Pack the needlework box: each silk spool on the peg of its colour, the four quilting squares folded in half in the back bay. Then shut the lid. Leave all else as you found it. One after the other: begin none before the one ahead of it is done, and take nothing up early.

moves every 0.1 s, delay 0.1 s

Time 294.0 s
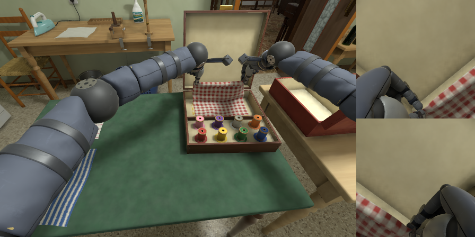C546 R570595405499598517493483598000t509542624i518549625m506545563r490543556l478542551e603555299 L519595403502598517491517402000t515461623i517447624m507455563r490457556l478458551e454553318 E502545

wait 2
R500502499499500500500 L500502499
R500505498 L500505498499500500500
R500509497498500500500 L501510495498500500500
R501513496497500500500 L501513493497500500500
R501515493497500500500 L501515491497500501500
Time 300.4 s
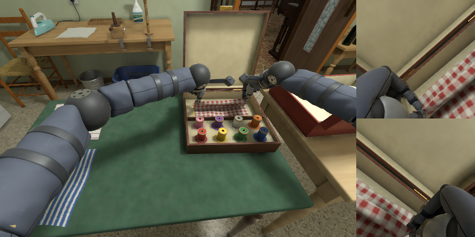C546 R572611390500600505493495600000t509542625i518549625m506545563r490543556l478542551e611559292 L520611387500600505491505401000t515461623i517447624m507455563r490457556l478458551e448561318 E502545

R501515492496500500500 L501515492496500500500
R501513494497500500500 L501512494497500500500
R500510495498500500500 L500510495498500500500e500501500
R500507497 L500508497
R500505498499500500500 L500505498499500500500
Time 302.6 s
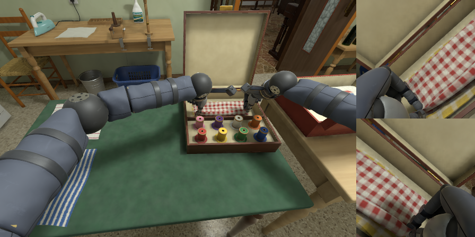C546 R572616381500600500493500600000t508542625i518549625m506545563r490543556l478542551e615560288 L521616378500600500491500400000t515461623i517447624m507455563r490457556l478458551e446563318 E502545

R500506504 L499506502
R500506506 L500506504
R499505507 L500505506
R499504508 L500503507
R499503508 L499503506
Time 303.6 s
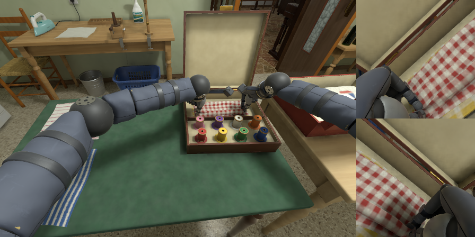C546 R572620386500600500493500600000t508542625i518549625m506545563r490543556l478542551e611562291 L521620383500600500491500400000t515461623i517447624m507455563r490457556l478458551e448565317 E502545

hold
R500498500 L500498500
R500495500 L500496500
R500492500 L500493501
R500491500 L500491502
R500494502 L500493504
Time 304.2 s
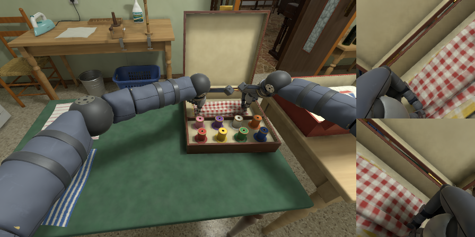C546 R572617387500600500493500600000t508542625i518549625m506545563r490543556l478542551e611561291 L521617383500600500491500400000t515461623i517447624m507455563r490457556l478458551e448564317 E502545

R500497504 L500496506
R499499505 L499499506
R500499504 L499499504
L500500502
hold
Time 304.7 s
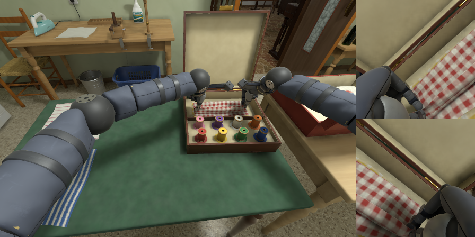C546 R572616388500600500493500600000t508542625i518549625m506545563r490543556l478542551e610560292 L520616386500600499491499400000t515461623i517447624m507455563r490457556l478458551e450563317 E502545

hold
hold
R499497502501500500500 L499496502502500500500
R499492505503500500500 L499491505503500500500
R499485510505500500500 L499485509505500499500
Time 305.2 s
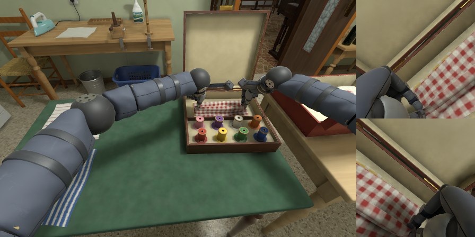C546 R572614390500600502493498600000t508542625i518549625m506545563r490543556l478542551e610560293 L520614387500600502491502400000t515461623i517447624m507455563r490457556l478458551e450562317 E502545

R500481513507500500500 L500481512507500499500e498489501
R500479516508500500500 L500480515508500499500
R499480517509500501500 L499481516509500500500
R499483518511500501500 L499483518510500499500
R500486519512501501500 L499485520511500499500
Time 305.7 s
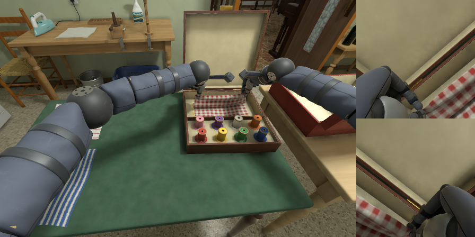C546 R571604399499598518493482598000t508542625i518549625m506545563r490543556l478542551e609558294 L520604396502598517491517402000t515461623i517447624m507455563r490457556l478458551e449558318 E502545

R500489519511501501500 L499488521512500499500
R499491519511500500500i501487494 L499491520511500499500
R499497514508500500500 L499498514508500499500
R500503507504500500500 L500504507
R500506499499500500500 L500506499499500500500
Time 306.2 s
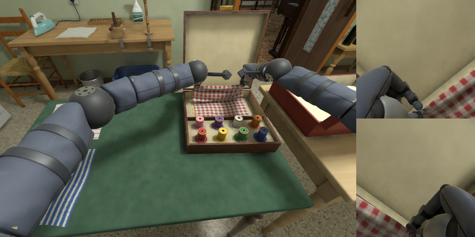C546 R571601408498594533494467594000t508541625i519547624m506545563r490543556l478542551e607560295 L520601405503595533491533406000t515461623i517447624m507455563r490457556l478458551e451559318 E502545

R500507492495500500500 L500506492496500500500
R500506485492500500500 L500506485492500501500
R501505481491500499500 L500506481490500501500e498497501
R501506480492500499500 L501506480492500501500e496496501
R501509480493500500500 L501509480494500501500
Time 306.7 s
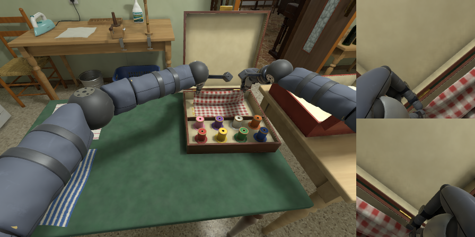C546 R571605400499598520493480598000t508541625i519547624m506545563r490543556l478542551e609559294 L520605397502598520491520403000t515461623i517447624m507455563r490457556l478458551e449559318 E502545

R501512481494500500500 L500512481494500500500
R500512483495500500500 L500512483495500500500
R500512485497500499500 L500512485496500500500
R500511486498500499500 L501511486497500500500
R500512487497500500500 L500511488
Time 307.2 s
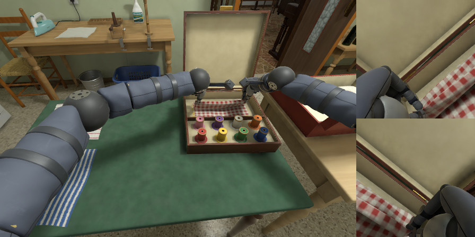C546 R572611390500599513494487599000t508541625i519547624m506545563r490543556l478542551e613560290 L521611387502599512491512401000t515461623i517447624m507455563r490457556l478458551e446561318 E502545

R501511489 L500511489498500501500
R500508492498500500500 L500509492
R500505494 L500505494499500500500
L500502497
hold
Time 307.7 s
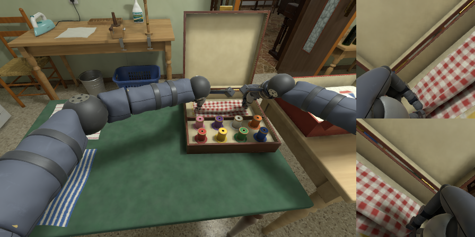C546 R572615386499599510494490599000t508541625i519547624m506545563r490543556l478542551e615561288 L521615383501599510491510401000t515461623i517447624m507455563r490457556l478458551e445563318 E502545

R500500500
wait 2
Rt507508497i499496498m500500502r500499502l500499501 Lt501492497i501506497m500500502r500501502l500501501
Rt507495500i497511502m500499507r500499504l500499503 Lt500504500i499495501m500500504r500502505l501502506
Rt507486500i496520502m500499507r499500506l501498507 Lt500512501i499487502m499501509r500504507l501502505
Rt508485500i497520500m500500506r500499504 Lt500514501i499486501r500502507l500501503
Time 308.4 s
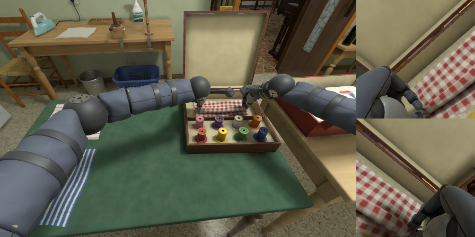C546 R572615386499599510494490599000t513536625i516557626m506544569r490542560l478540555e615561288 L521615384501599510491510401001t515465624i516441625m507456568r490459561l479461555e445563318 E502545

Ri498512499m500500505 Lt500509501i499491501l500500502
Rt501496500i500504500r500500502l500500502 Lm500500502r500499503
Rt500499500r500500502l500500502 Lm500500502l501500502
Ri500499500r500500502 Lr500500501
Rr500500502 Ll500500502
Rr500499501
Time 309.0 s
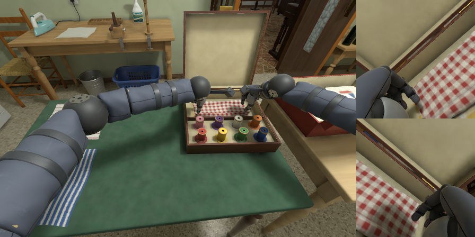C546 R572615386499599510494490599015t515526624i515568625m507544574r490541565l479539560e615561288 L521615384501599510491510401014t515474625i515432626m506457574r490460566l478461559e445563318 E502545

Rr500499501 Ll500500501
hold
R500499500t500495500i500505500 Lt500503500i500497500
R500496500t500493500i500507500 L500496500t500507500i500493500
R500491500 L500491500499500500500
R500482500499500500500 L500483500
R499475500498500500500 L499476500498500500500e500484502
